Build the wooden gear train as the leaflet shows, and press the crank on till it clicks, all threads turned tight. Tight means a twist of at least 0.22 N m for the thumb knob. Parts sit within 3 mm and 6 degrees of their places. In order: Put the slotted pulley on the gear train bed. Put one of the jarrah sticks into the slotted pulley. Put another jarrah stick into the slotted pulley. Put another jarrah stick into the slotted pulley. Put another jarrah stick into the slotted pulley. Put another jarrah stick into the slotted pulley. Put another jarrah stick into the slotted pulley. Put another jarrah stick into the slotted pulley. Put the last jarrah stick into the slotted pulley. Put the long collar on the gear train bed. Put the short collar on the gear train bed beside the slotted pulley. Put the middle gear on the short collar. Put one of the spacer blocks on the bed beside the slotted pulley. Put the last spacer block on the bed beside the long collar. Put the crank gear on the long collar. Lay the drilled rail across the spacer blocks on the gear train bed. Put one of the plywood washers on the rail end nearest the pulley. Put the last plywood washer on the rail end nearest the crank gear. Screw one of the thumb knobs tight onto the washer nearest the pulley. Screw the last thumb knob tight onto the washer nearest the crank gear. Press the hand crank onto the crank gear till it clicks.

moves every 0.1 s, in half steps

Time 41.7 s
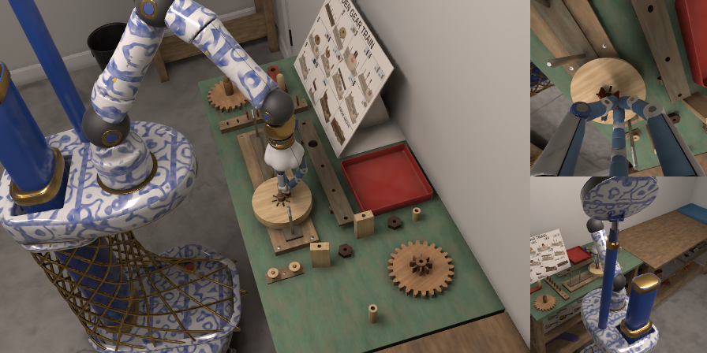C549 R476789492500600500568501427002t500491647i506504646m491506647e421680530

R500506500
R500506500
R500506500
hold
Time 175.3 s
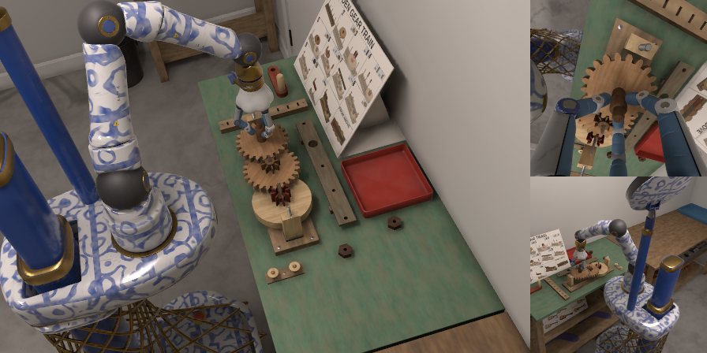C549 R460780532499600499599502511025t500479645i518510645m482510646e396674509

Rt500498500
Rt500498500
Rt500499501i502501501m498501501
Rt500498501
Ri501501500m499501500
Ri501501500m499501500
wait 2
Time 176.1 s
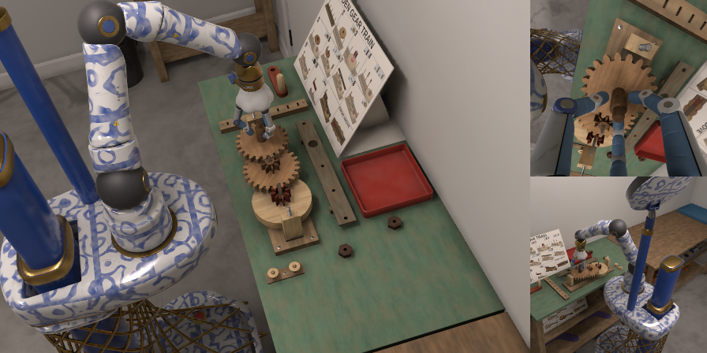C549 R460780532499600499599502511033t500475647i521512646m479512647e396674509

R500470500e490492487
R502440499501498502500e486484471
R508430497501492502500e492482466
R518442494500482500500t500497500i502502500m497501500e502486473
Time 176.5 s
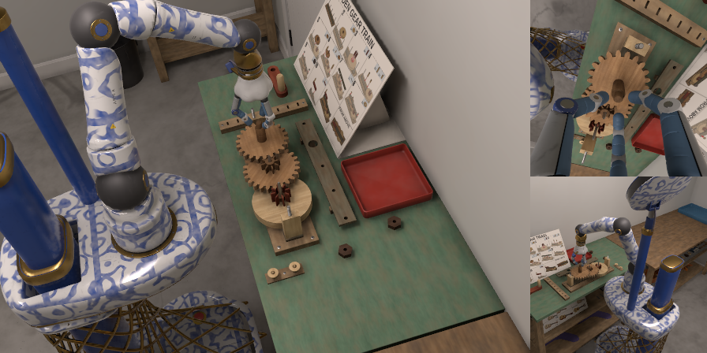C549 R461769531498600500599502514033t500475647i522512646m478512647e395671504

R533472490500468500500t500491500i507504500m493504500e517496492
R546504485500456500500t500486500i512507500m488507500
R564532479500440500500t500486500i513507500m487508500
R576546475502426499500
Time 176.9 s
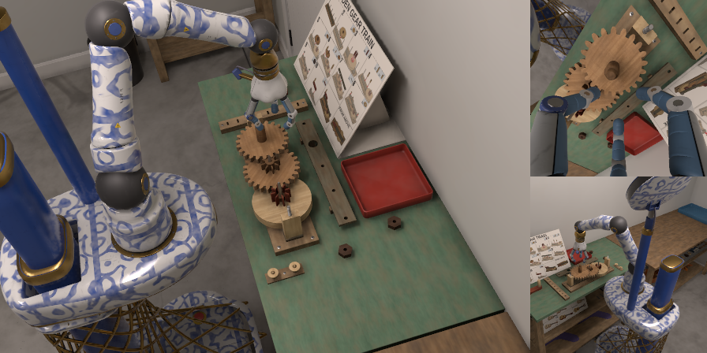C549 R472771528498600499587502549062t500460647i534519646m466520647e401673506

R582552473502420499500i505503500
R584554472502420499500
R579566476502424499500e578540521
R569578478502434499500
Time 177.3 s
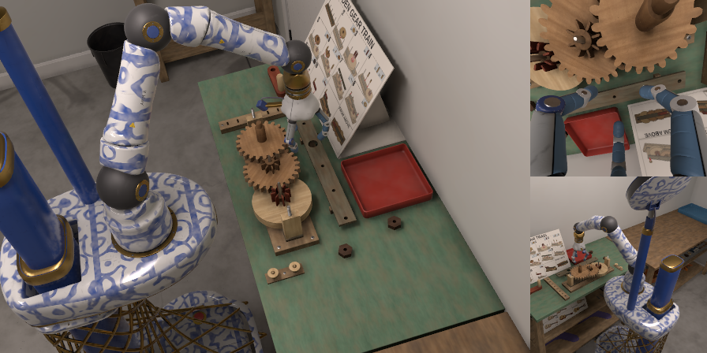C549 R489784523498600500548501588068t500458647i537521646m463521647e418680510

R551584484500450497500
R533584488502468496500
R515574494502484496500
R506560498502494499500
